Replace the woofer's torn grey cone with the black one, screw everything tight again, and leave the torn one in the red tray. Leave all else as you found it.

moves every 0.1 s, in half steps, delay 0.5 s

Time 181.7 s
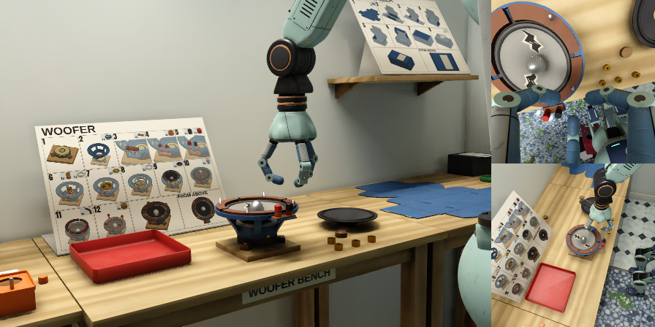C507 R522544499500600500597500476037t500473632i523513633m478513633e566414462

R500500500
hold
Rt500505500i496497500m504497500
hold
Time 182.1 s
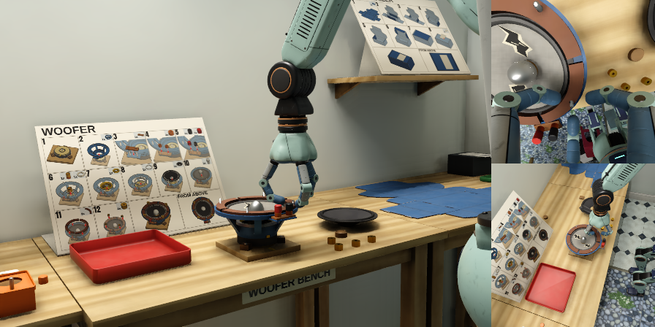C507 R522554500500600499597499476037t500473632i523514633m478513633e561420467

Ri496497500m505497500
Rt500503500i495498500m505497500
Rt500503500i495498500m500500499
Rt500503500i495498500m499500499
Rt500501500i496497500
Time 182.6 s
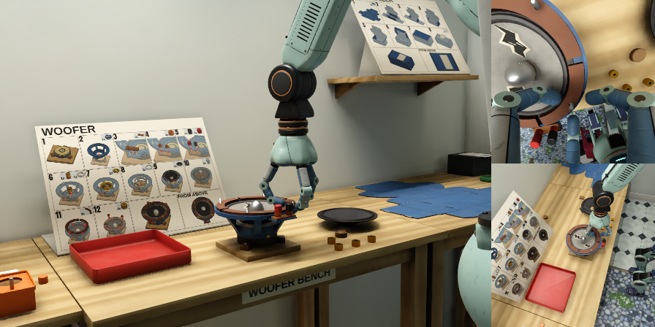C507 R522555500500600500597500476036t500474632i523513633m478513633e560420468

Rt500498500i496497500
Rt500499500i500499500m501500500
Rt500503499i498498498m503498499
Rt500504498i497498496m505497497
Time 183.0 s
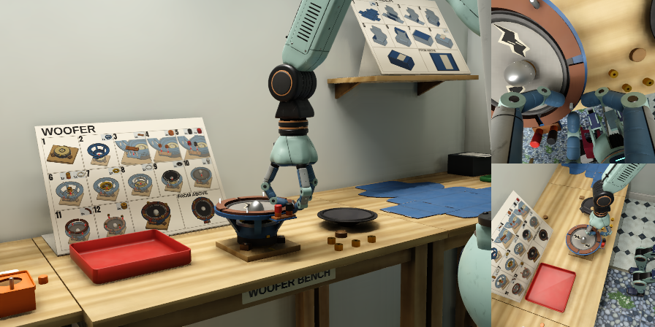C507 R522555499500600500597500476025t500479633i517510633m483511633e561420468

Rt500504498i496498497
Ri496497497m503498498
Rt500503499i497496498m502499500
hold
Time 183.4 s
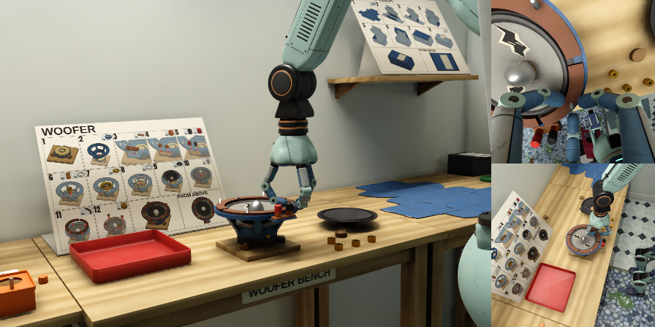C507 R522555500500600500597500476023t500479633i513508633m481511632e561420468

Ri498496499
R500494500
R500486500
R500480500
